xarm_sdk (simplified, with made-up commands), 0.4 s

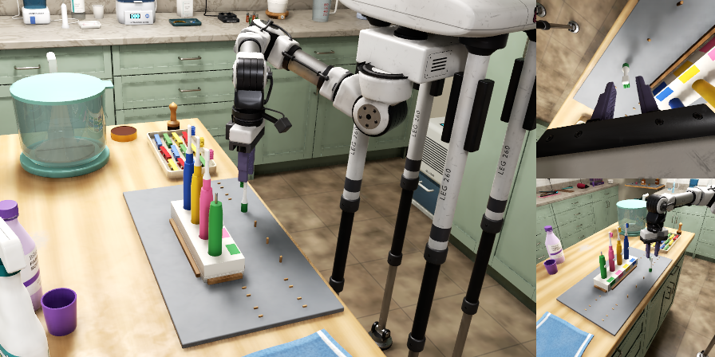R 596 -55 109, 0 0 -100, 80 59 0, 32. Camera 1312 873 692, -57 -68 -45, -78 62 6
arm.set_servo_cartesian([595.5, -55.0, 108.7, -179.9, -0.4, 126.5])
arm.set_gripper_position(247)

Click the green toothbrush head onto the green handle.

arm.set_servo_cartesian([596.0, -55.5, 47.6, -179.9, -0.4, 126.0])
